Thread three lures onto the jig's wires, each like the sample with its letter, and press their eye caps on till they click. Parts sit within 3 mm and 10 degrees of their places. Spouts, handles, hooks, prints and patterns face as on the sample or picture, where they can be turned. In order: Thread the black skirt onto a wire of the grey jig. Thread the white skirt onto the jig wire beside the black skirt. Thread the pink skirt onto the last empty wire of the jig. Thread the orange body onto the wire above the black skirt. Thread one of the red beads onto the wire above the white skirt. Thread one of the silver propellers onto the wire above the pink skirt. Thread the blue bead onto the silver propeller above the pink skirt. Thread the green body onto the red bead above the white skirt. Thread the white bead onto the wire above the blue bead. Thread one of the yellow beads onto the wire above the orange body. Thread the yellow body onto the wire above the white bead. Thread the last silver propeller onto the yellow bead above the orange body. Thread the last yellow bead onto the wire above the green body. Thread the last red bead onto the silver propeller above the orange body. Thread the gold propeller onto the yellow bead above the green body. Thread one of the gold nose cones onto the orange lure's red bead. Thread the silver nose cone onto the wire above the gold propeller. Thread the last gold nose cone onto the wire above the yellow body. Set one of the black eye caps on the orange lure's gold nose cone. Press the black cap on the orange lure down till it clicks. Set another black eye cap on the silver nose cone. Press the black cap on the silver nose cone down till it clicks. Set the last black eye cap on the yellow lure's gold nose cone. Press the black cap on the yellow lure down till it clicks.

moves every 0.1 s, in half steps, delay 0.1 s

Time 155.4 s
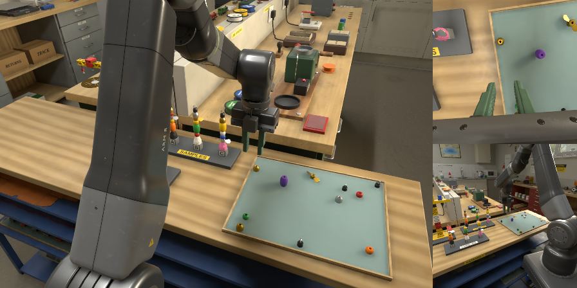C535 R524625418499600500591501459029e480508358

R599522476
R597524474
R599524476
R599524476
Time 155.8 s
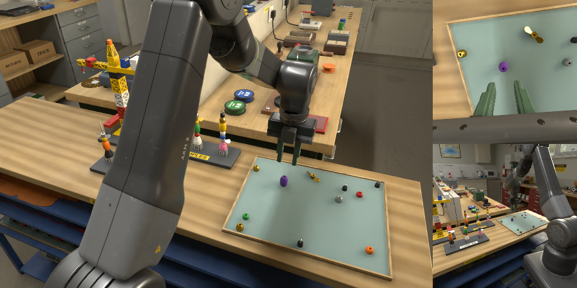C535 R546631413499600500591501459029e493513361

R599524476
R597524476
R597524476
R597524476
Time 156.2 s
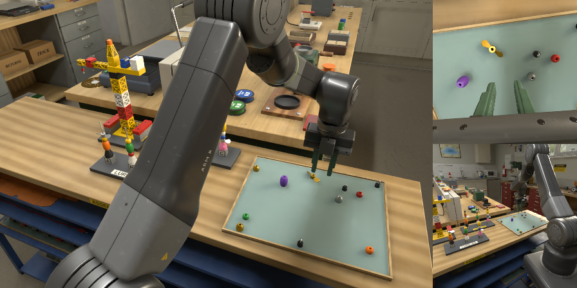C535 R568637408499600500591501459029e507522363

R596524478
R588522480
R566516483
R542508489
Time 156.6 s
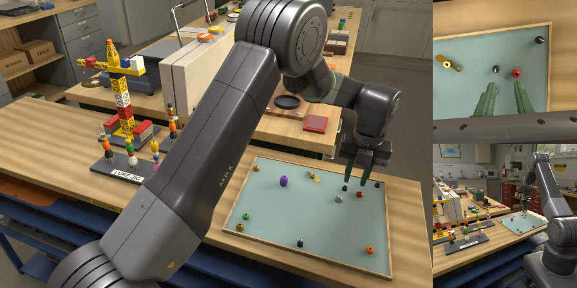C535 R589642403499600500591501459029e520532363

R518502496
R504500498
hold
hold
